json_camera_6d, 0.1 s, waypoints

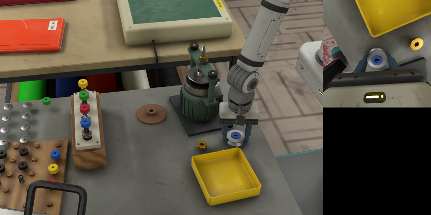R 225 91 1459, 1 77 64, -100 -2 3, 55. Base. Camera 1020, 0 -77 -64
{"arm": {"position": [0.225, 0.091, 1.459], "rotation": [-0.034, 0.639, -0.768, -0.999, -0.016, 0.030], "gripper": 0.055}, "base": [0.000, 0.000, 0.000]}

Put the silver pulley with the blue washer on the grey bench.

{"arm": {"position": [0.226, 0.094, 1.462], "rotation": [-0.035, 0.639, -0.768, -0.999, -0.017, 0.031], "gripper": 0.045}, "base": [0.000, 0.000, 0.000]}
